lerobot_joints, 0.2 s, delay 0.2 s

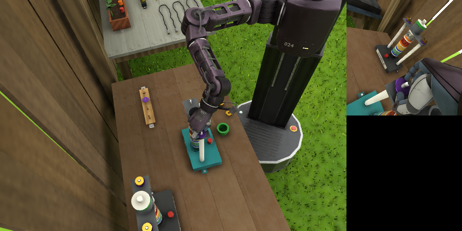R joints 107 44 -117 95 62 -65 83, 593 -222 277, 0 0 -100, 92 -38 0, 18, tips 14 18 91, 14 59 92, 5 37 54, -8 33 50, -18 33 45. Torso joints 696. Base. Camera 1005 -42 1099, -45 -32 -83, -43 90 -10
{"j1.pos": 106.5, "j2.pos": 44.1, "j3.pos": -117.0, "j4.pos": 95.1, "j5.pos": 62.1, "j6.pos": -64.7, "j7.pos": 83.3, "grip.pos": 22, "thumb_x.pos": 14.0, "thumb_y.pos": 17.7, "thumb_z.pos": 90.8, "index_x.pos": 14.1, "index_y.pos": 59.2, "index_z.pos": 91.8, "middle_x.pos": 5.2, "middle_y.pos": 36.9, "middle_z.pos": 54.4, "ring_x.pos": -8.3, "ring_y.pos": 33.0, "ring_z.pos": 49.7, "little_x.pos": -17.9, "little_y.pos": 32.9, "little_z.pos": 44.8, "t1.pos": 695.8, "forward.pos": 0.0, "left.pos": 0.0, "turn_left.pos": 0.0}

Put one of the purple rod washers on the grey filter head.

{"j1.pos": 106.7, "j2.pos": 43.9, "j3.pos": -116.7, "j4.pos": 94.9, "j5.pos": 62.5, "j6.pos": -65.3, "j7.pos": 83.5, "grip.pos": 26, "thumb_x.pos": 14.0, "thumb_y.pos": 15.0, "thumb_z.pos": 90.7, "index_x.pos": 14.2, "index_y.pos": 62.5, "index_z.pos": 92.2, "middle_x.pos": 5.2, "middle_y.pos": 36.9, "middle_z.pos": 54.3, "ring_x.pos": -8.3, "ring_y.pos": 32.2, "ring_z.pos": 49.5, "little_x.pos": -18.0, "little_y.pos": 32.1, "little_z.pos": 44.7, "t1.pos": 695.8, "forward.pos": 0.1, "left.pos": 0.1, "turn_left.pos": 0.0}
